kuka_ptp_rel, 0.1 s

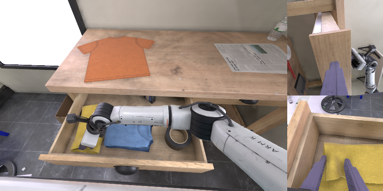R joints 58 -12 -94 74 -113 51 -4, 302 280 32, -9 54 -83, 99 1 -11, 44. L joints -63 34 -5 80 11 81 -83, 135 334 43, 92 -38 9, -8 3 100, 0. Torso joints 347. Base. Head 3 52. Camera 145 4 588, 62 3 -79, 5 -100 0

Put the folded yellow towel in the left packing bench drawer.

R: PTP_REL {A1 0.40, A2 0.29, A3 0.22, A4 0.79, A5 0.05, A6 0.40, A7 0.44}
L: PTP_REL {A1 0.01, A2 -0.02, A3 -0.01, A4 0.13, A5 -0.01, A6 -0.13, A7 -0.03}
